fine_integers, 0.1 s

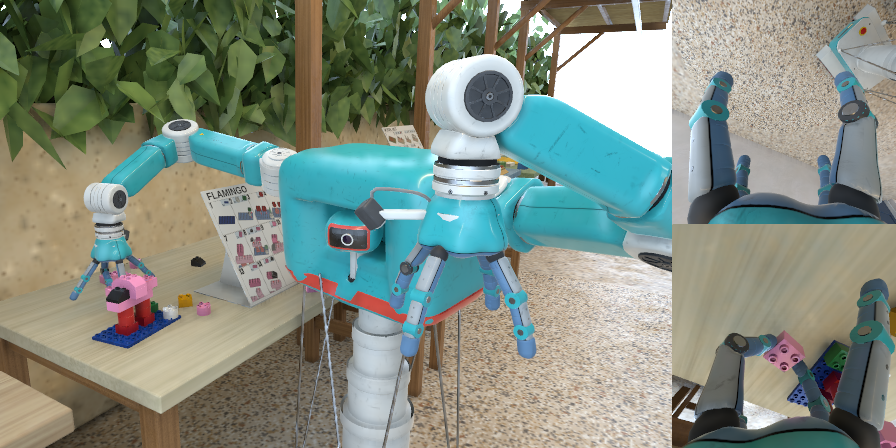R 405 -463 51, 0 0 -100, -6 100 0, 27, tips 0 -20 122, 91 0 113, 0 20 122, -90 0 114. L 403 431 274, 0 0 -100, 0 -100 0, 126, tips 0 73 123, 73 0 123, 0 -73 123, -73 0 123. Base. Camera 811 675 482, -68 -69 -24, -71 70 1
40494,-46283,5065,-1001,31363,41,2671,0,-1969,12237,9117,0,11267,0,2042,12222,-9024,0,11366,40313,43141,27375,-31409,19,53,12610,0,7272,12312,7278,0,12309,0,-7279,12309,-7279,0,12309,0,0,0

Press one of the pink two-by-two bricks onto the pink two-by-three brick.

40027,-44203,8733,-2369,31298,44,1184,0,-1069,11809,8617,0,11667,0,650,11608,-8423,0,11766,40330,43153,27359,-31412,21,56,12610,0,7273,12311,7281,0,12308,0,-7280,12308,-7279,0,12308,22,0,-2
